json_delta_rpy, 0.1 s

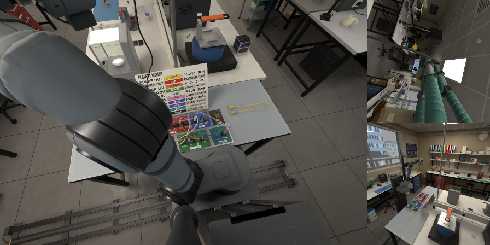R 376 139 1629, 55 -83 -7, 75 45 49, 15. Base. Camera 2 158 1708, 46 -8 -89, -17 -98 0

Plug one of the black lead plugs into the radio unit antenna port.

{"arm": {"grip": 0.08}, "base": {"forward": 0.0, "left": -2.3, "turn_left": 0.0}}
